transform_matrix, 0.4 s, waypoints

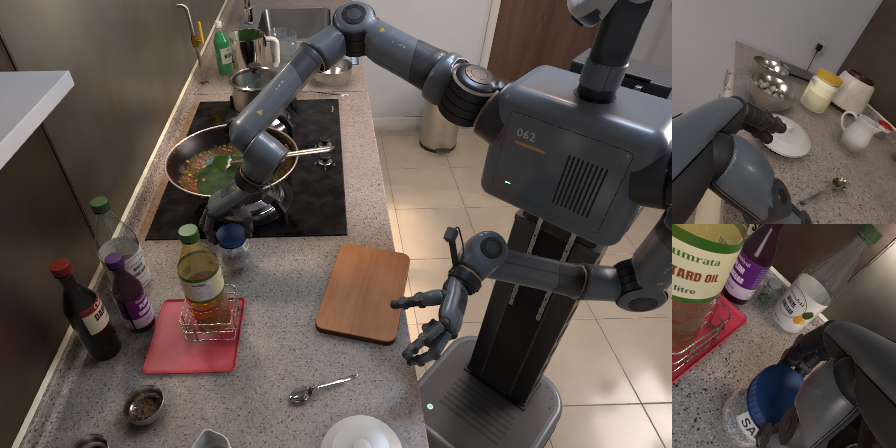R 509 -523 103, -1 0 -100, 79 -62 0, 57, tips 16 8 124, 27 82 125, 6 82 124, -13 41 58. L 449 -76 104, 69 -56 -47, -63 -78 0, 96, tips 17 13 122, 29 -106 123, 6 -107 125, -13 -40 67. Camera 921 205 835, -54 -52 -66, -69 73 -1
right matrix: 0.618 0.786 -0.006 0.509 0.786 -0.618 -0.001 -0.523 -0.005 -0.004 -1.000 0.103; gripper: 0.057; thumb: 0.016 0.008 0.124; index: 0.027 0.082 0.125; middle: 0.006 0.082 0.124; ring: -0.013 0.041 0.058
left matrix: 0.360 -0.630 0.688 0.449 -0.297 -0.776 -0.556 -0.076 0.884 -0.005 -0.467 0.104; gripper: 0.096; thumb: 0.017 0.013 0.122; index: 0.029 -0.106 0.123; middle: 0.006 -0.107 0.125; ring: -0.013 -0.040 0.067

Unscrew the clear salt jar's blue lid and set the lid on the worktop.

right matrix: 0.790 0.614 -0.011 0.448 0.614 -0.790 0.005 -0.452 -0.006 -0.011 -1.000 0.122; gripper: 0.042; thumb: 0.020 0.046 0.116; index: 0.025 0.061 0.121; middle: 0.006 0.064 0.120; ring: -0.013 0.041 0.057
left matrix: 0.359 -0.630 0.688 0.448 -0.297 -0.776 -0.556 -0.075 0.885 -0.005 -0.466 0.105
